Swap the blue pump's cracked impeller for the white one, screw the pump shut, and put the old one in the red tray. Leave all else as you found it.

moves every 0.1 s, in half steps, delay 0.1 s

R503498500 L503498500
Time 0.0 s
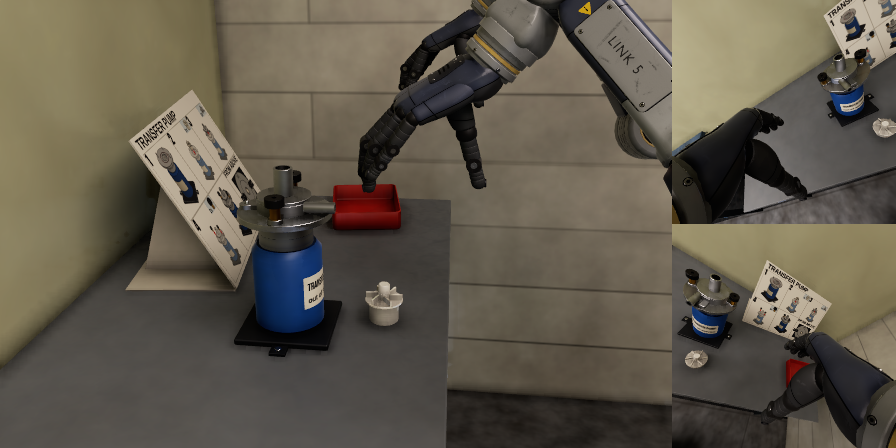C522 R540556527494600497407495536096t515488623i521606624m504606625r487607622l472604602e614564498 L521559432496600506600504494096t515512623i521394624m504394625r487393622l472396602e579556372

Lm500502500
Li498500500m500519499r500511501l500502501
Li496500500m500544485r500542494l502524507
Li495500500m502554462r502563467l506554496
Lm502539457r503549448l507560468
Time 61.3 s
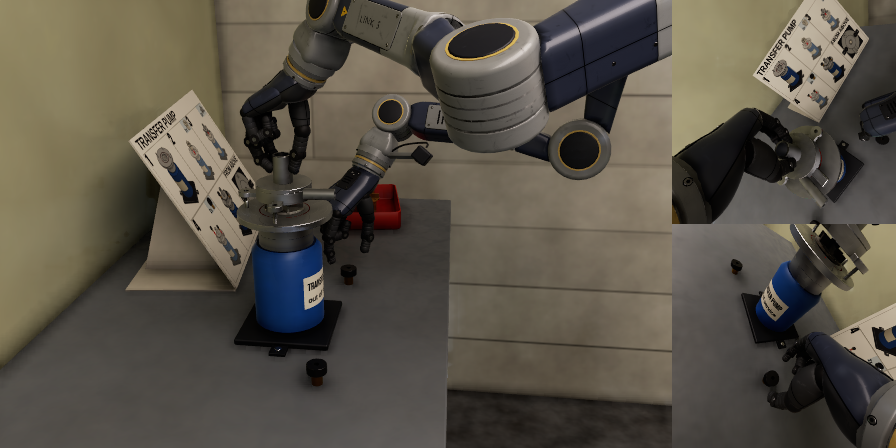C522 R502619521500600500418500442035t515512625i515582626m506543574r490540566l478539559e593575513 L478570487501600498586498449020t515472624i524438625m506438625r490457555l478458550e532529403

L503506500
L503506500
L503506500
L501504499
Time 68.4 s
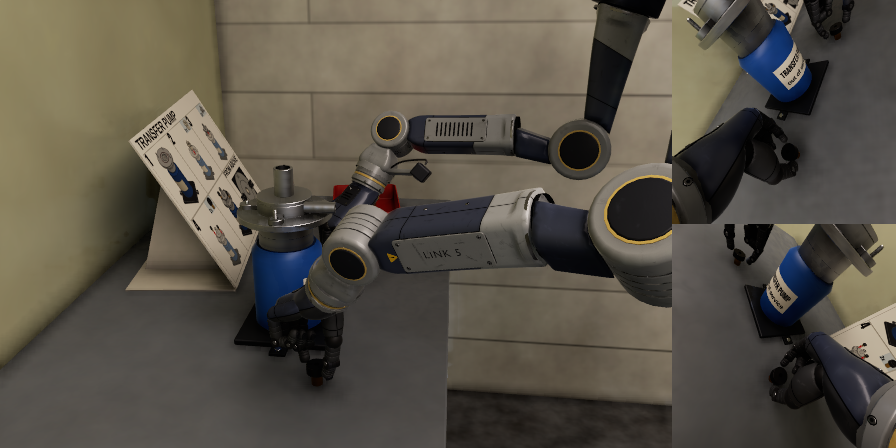C522 R502627521500600500418500442020t515521625i515570626m506543574r490540566l478539559e593575514 L489627447501600500562500422020t515477625i516430626m506456574r490460566l478461560e563556379

Rt500505500i500493500 Lt500495500i500506500
Rt499505500i500493500 Lt500497500i500506500
Rt500504499i500495499 Lt500495499i500505499r500500499
Rt500511497i501489496m500500498r500501499l501500498 Lt500488497i501511497m500500497r500500497l501500498
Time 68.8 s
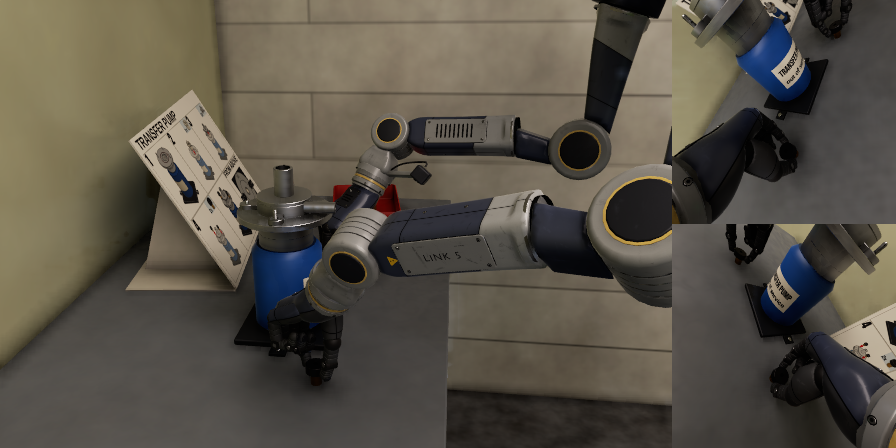C522 R502627521500600500418500442014t515525625i515564627m506543574r490540566l478539559e593575514 L489627447500600500562500422014t515474625i515434626m506456574r490460566l478461560e563556380

Rt502517495i503484494m500500497r500500497 Lt501482494i502516494
Rt502519495i503483494m500500497l501501497 Lt501482494i502517494m500500497r500500497l501500497
Rm500500497r500500497 Lt502481495i503519494m500500497r500500497
R501496501t501518495m500500497r500500497l501500498 L503496500t502481495m500500497r500500497l501500497
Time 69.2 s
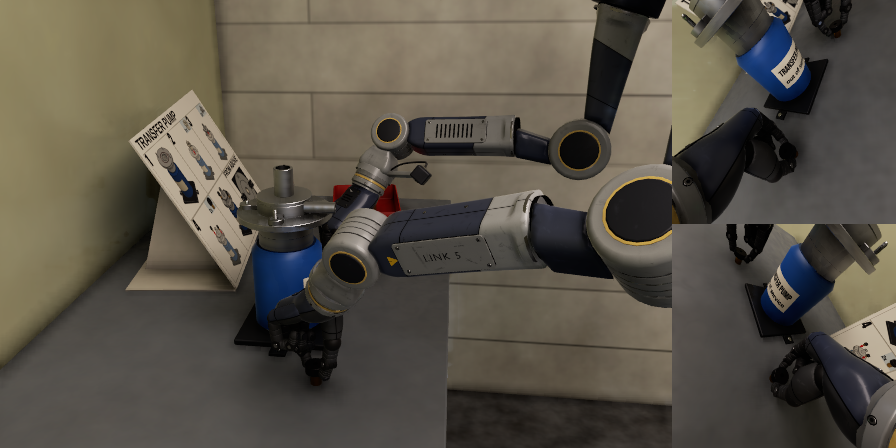C522 R502627521500600500418500442012t515526625i516563626m506544571r490540563l479540557e593575514 L489627447500600500562500422012t515472624i515436625m506456571r490460563l479461557e563556380

R501482501m500500497r500500497l500500498 L503480500m500500497r500500497
R500462500500498500500 L501462501499498501500i503518494m500500497r500500497l500500498
R500438497500492500500m500500497r500500497l500500498 L500442503499488501500m500500497r500499497l500500498e495484482
R498420496500486500500 L499424507500478500500e494482483
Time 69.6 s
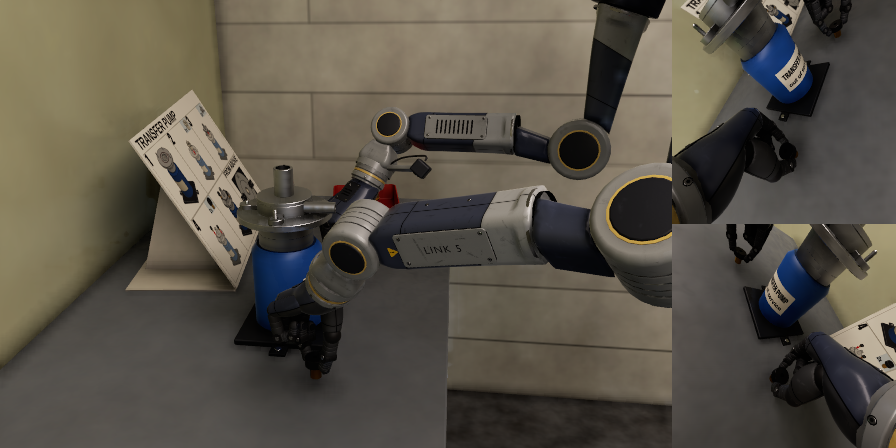C522 R501622521500600500419500441012t515527625i516563626m506544568r491540560l479540554e592575514 L489622447500600500564500423012t515472624i515436626m506456567r490460559l479461554e563554377

R496408493500482500500m500500497r499501498l500501498 L495412514500472500500m500500497l500499498e490484490
R490402490500480500500e447478492 L491404522500470500500r499499498e480484501
R484402485499480499500t502518495m500501497r500501499l500501498e437472491 L487404529500470500500e469484512
R480402478499480499500 L484406532500468500500m500499498r500499499l500499499e458478521
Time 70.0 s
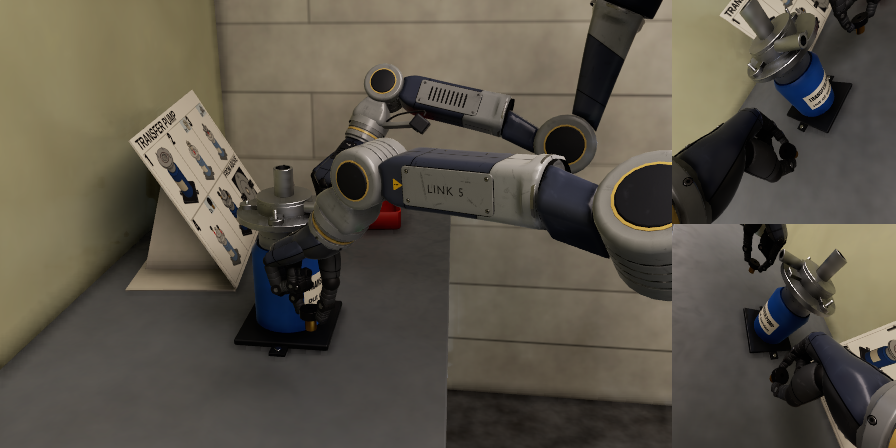C522 R500604519500600500427500432012t515527625i516563626m506544565r490540558l479541552e586572513 L488605450500600500577500436012t515472624i515436626m506456564r490459557l479460552e561551376

R474406475500480500500r500501499l500501499 L483408539500468500500e450474530
R469408468500480500500 L482410543500468500500r500498499l500499499e442468539
R465412464500482500500 L479414549500468500500e438462549
R459418459500482500500r500502499 L476418552500470500500e437458556
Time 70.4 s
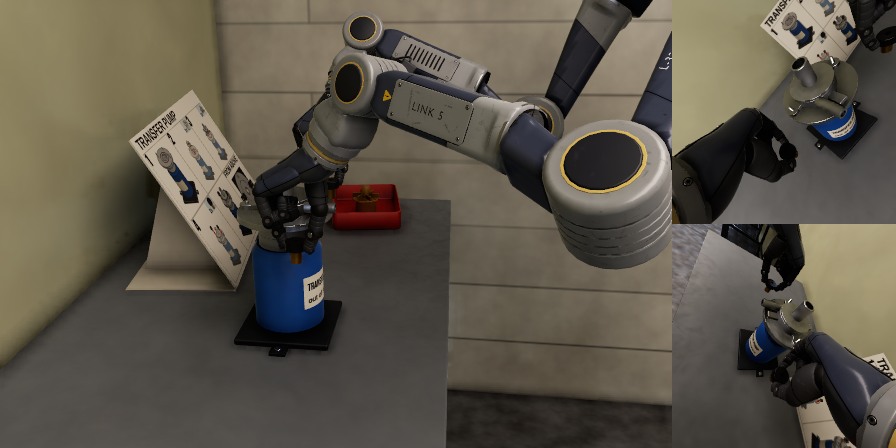C522 R493581512500600500439500420012t516527625i516563626m506545563r490541557l478542551e568562511 L483583459500600500591500459012t515472624i515436626m506455562r490457556l478459551e547544384

R456432453499482499500 L475430550500472500500e442456561
R456448453499482499500 L476446549500474500500
R465478461500486500500 L481472540500480500500
R475506474501490501500 L490500529500488500500
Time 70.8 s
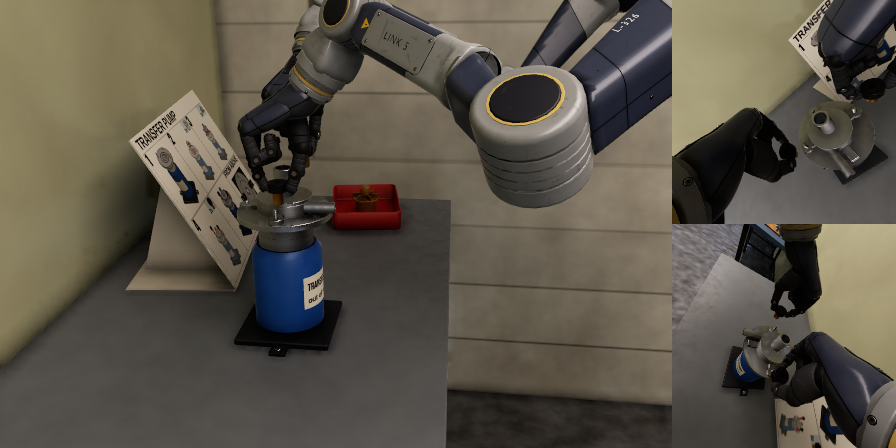C522 R483568503501600500451500413012t516527625i516563626m506545563r490543556l478542551e557551509 L477569470500600500598500479012t515472624i515436626m506455562r490457556l478459551e537536397

R488522486 L496518513500494500500
R498526496 L502524504
R504518498499500501500 L503516500500498503500
hold
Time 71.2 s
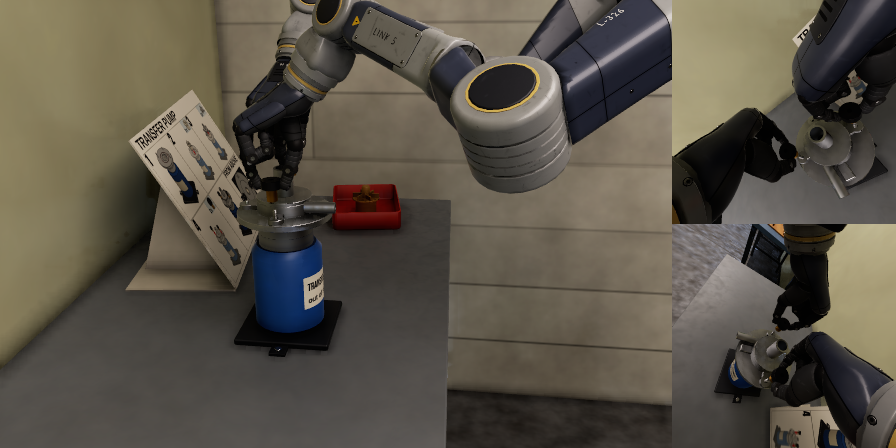C522 R480573500501600501453501412012t516527625i516563626m506545563r490543556l478542551e557552509 L476573473500600500599500483012t515472624i515436626m506455562r490457556l478459551e537538399

L503498500500500500500
hold
hold
hold
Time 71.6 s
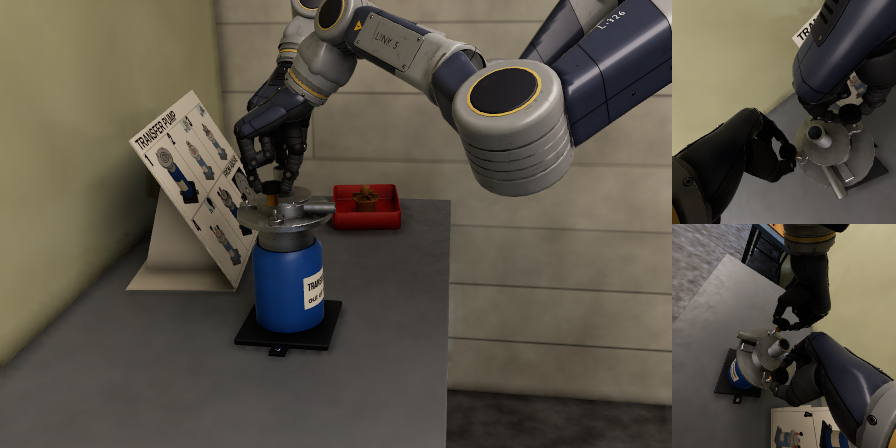C522 R480573500500600500454500411012t516527625i516563626m506545563r490543556l478542551e558552509 L475573473500600500599500483012t515472624i515436626m506455562r490457556l478459551e537538399

R503500503 L504500498
L507502498
R503502503 L506504500
R501506501 L503506500
R503508500 L503508500
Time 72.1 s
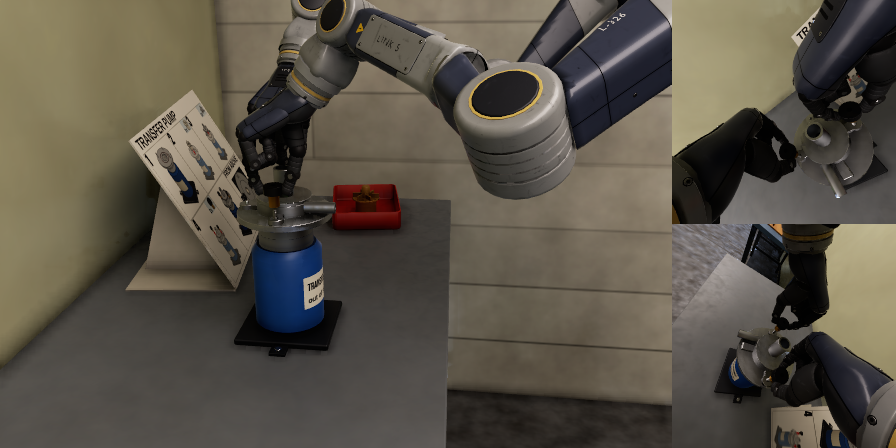C522 R480574500500600500454500411012t516527625i516563626m506545563r490543556l478542551e558552510 L476574473500600500599500483012t515472624i515436626m506455562r490457556l478459551e538538399

R503508500 L503508500
R503508500 L503508500
R503508500 L503508500
R503508500 L500508500
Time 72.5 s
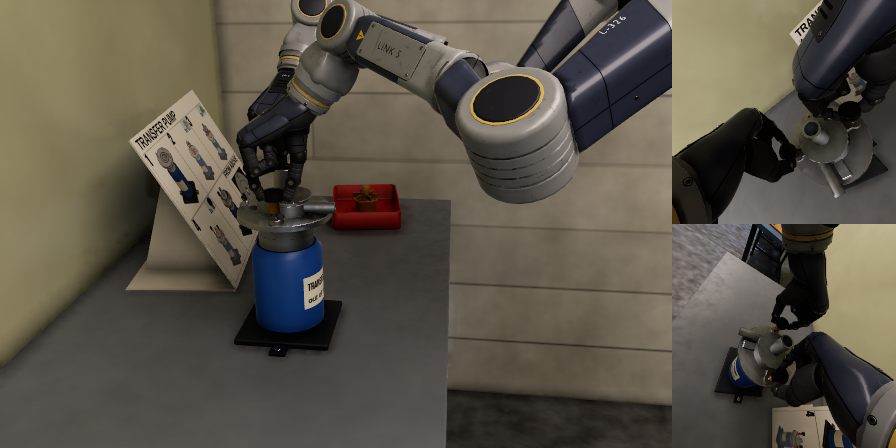C522 R480576500500600500454500411012t516527625i516563626m506545563r490543556l478542551e558553510 L476576473500600500599500483012t515472624i515436626m506455562r490457556l478459551e538539399

R503508500 L500508500
hold
R501500501
hold
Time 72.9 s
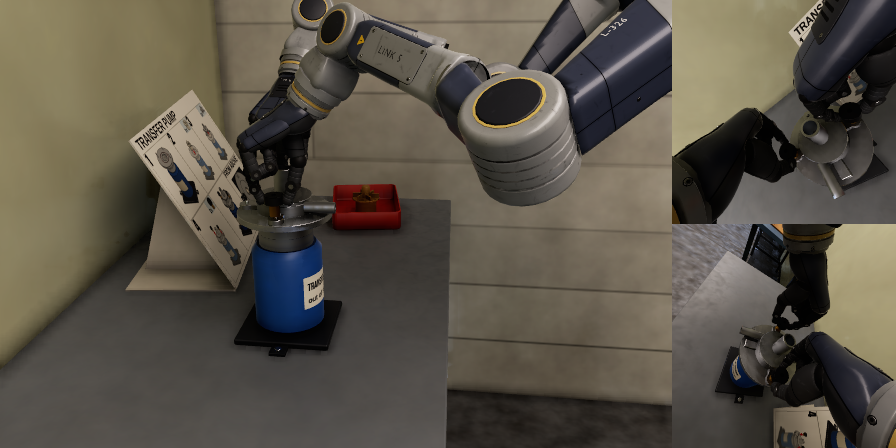C522 R481577500500600500454500411012t516527625i516563626m506545563r490543556l478542551e559553510 L476577473500600500599500483012t515473625i515436626m506455562r490457556l478459551e539540399

hold
R501500501500522500500 L503502500500522500500e501496484
R501500501500544500500 L503502500500544500500
R501500499500560500500 L503500500500560500500
R500502500500566500500 L503502500500568500500
